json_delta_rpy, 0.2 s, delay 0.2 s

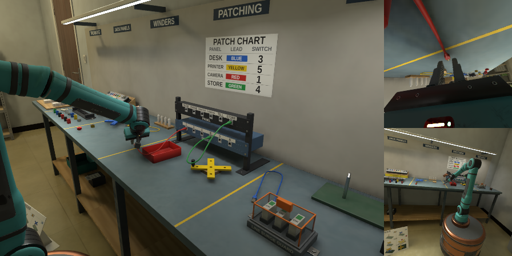R 577 -253 851, 63 32 -71, -49 87 -4, 21. Base. Camera -508 -619 1284, 95 7 -31, 7 -100 0

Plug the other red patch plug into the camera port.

{"arm": {"position": {"x": -0.2, "y": 0.3, "z": -1.7}}}
